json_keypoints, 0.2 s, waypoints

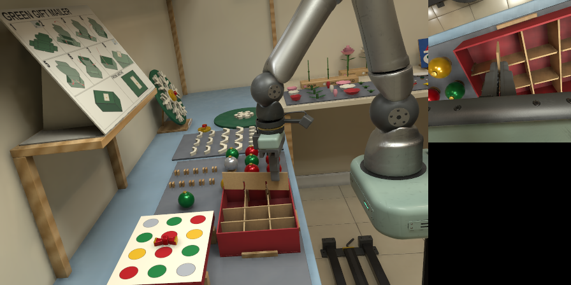R 362 115 122, 0 0 -100, 22 98 0, 2. Base. Camera 384 972 551, 13 -93 -35, -99 -8 -14
{"arm": {"points": [362.2, 114.2, 242.2, 359.8, 103.8, 122.2, 364.6, 125.3, 122.2]}, "base": [0.0, 0.0, 0.000]}

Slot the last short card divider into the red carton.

{"arm": {"points": [361.1, 114.8, 237.9, 359.8, 104.2, 118.0, 364.2, 123.8, 117.9]}}
